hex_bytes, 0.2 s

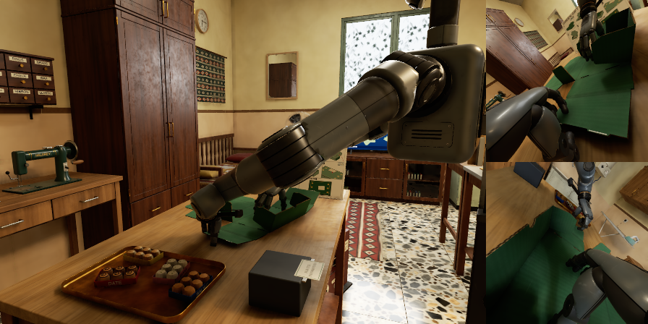R 114 383 1172, -7 100 4, -78 -3 -63, 96, tips 17 -12 121, 29 106 123, 6 107 125, -18 107 121. L -98 393 940, -3 97 23, 8 23 -97, 20, tips 18 -21 107, 26 -72 109, 6 -43 75, -13 -40 67. Camera 400, 0 15 99, 100 1 0

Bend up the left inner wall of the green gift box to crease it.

80080380080080080117F8008008008008008008008008008008008007FF8037FF800800801C83800800800800800800800800800800800800
